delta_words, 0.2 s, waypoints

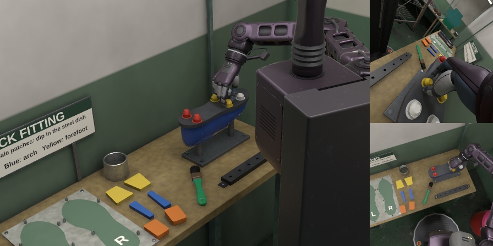R 90 798 1481, -1 100 -1, -65 -1 -76, 11, tips 13 23 105, 13 56 105, 6 37 62, -8 33 55, -18 32 49. Base. Camera 959, -2 50 86, 100 5 0

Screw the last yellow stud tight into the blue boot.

R right 0 cw 9 tipright 1 close 4t500503500i500496500m500500500l500500500 B500500500
